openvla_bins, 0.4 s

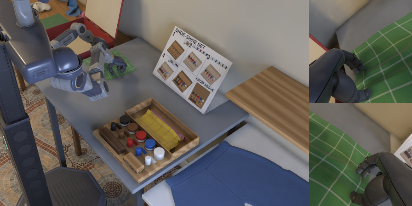R -214 -179 2068, -5 70 71, 82 -38 43, 40, tips 15 20 124, 24 74 126, 6 74 125, -10 41 66, -21 39 60. L -318 -289 2184, 2 76 65, -80 40 -45, 40, tips 15 -19 125, 24 -74 125, 6 -74 125, -10 -41 66, -21 -39 59. Base. Camera 1290, 4 -74 -67

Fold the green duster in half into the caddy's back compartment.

128 131 131 128 128 128 105 128 128 128 128 128 128 128 128 128 128 128 128 128 128 128 128 131 131 128 128 128 105 128 128 128 128 128 128 128 128 128 128 128 128 128 128 128 128 128 128
